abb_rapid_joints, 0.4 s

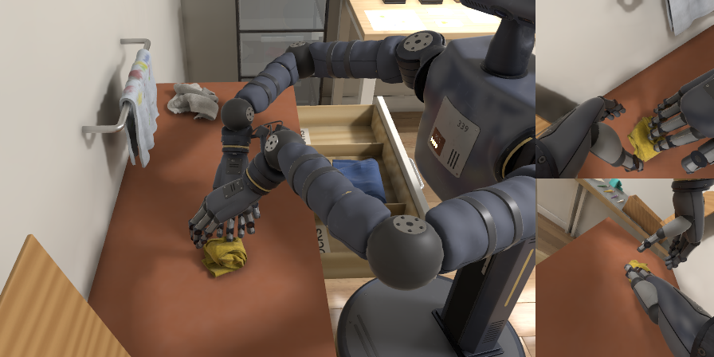R joints 64 51 -72 103 92 -54 -27, 513 -132 761, 2 7 -100, 33 94 7, 29, tips 55 104 74, 27 144 97, 4 153 102, -18 145 98, -40 123 85. L joints 96 18 -99 100 54 -76 86, 571 -10 838, 5 0 -100, -100 5 -5, 88, tips 15 5 124, 21 -98 125, 4 -98 125, -13 -99 122, -28 -99 105. Torso joints 537. Base. Camera 671 697 1550, -20 -75 -63, -97 25 0
T_ROB_R: MoveAbsJ [64.2,51.1,-71.6,103.0,91.9,-54.1,-27.4], vmax, fine, tool0;
T_ROB_R: g_MoveTo 29.5;
T_ROB_R: Set_thumb [55.3,103.9,74.3];
T_ROB_R: Set_index [26.9,143.8,96.7];
T_ROB_R: Set_middle [4.3,152.9,101.9];
T_ROB_R: Set_ring [-17.8,144.5,97.5];
T_ROB_R: Set_little [-39.9,123.1,85.2];
T_ROB_L: MoveAbsJ [95.8,18.5,-98.6,99.9,53.9,-76.4,85.7], vmax, fine, tool0;
T_ROB_L: g_MoveTo 88.2;
T_ROB_L: Set_thumb [14.9,5.1,124.5];
T_ROB_L: Set_index [21.1,-98.0,125.3];
T_ROB_L: Set_middle [3.9,-98.0,125.5];
T_ROB_L: Set_ring [-12.6,-98.6,121.6];
T_ROB_L: Set_little [-27.7,-98.8,105.2];
Set_torso [536.7];
Set_base [0.0,0.0,0.0];

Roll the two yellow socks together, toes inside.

T_ROB_R: Set_thumb [55.0,104.0,74.1];
T_ROB_R: Set_index [26.7,143.4,97.1];
T_ROB_R: Set_middle [4.1,153.6,101.7];
T_ROB_R: Set_ring [-17.7,144.5,97.5];
T_ROB_R: Set_little [-39.8,122.8,85.0];
T_ROB_L: MoveAbsJ [93.8,17.8,-99.0,98.3,54.0,-75.5,85.2], vmax, fine, tool0;
T_ROB_L: g_MoveTo 96.0;
T_ROB_L: Set_thumb [14.9,12.1,123.5];
T_ROB_L: Set_index [21.2,-106.0,124.3];
T_ROB_L: Set_middle [3.9,-106.0,125.5];
T_ROB_L: Set_ring [-12.6,-106.6,121.7];
T_ROB_L: Set_little [-27.7,-104.9,102.2];
